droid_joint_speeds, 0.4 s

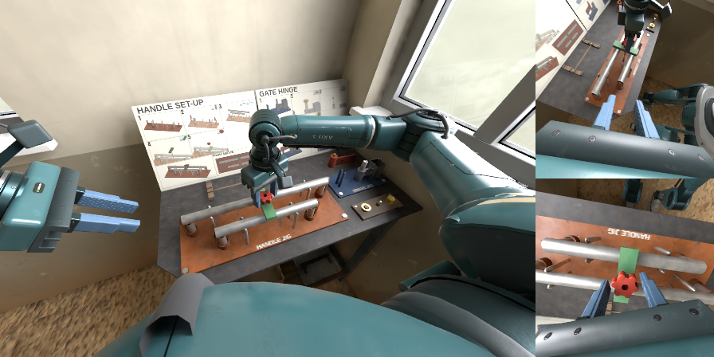R joints 80 40 -84 111 -98 92 -131, 416 -138 130, 0 0 -100, -36 93 0, 52. L joints 53 59 -35 132 -79 79 -15, 353 127 265, 11 -63 -76, -99 -17 -1, 33. Torso joints 447. Base. Head -20 45. Camera 106 -29 528, 67 -25 -70, -35 -94 0

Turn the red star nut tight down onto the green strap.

[0.00, 0.00, 0.00, 0.00, 0.00, 0.00, -0.07, 0.89, 0.00, 0.00, 0.00, 0.00, 0.00, 0.00, 0.00, 0.70, 0.000, 0.000, 0.000, 0.000, 0.00, 0.00]
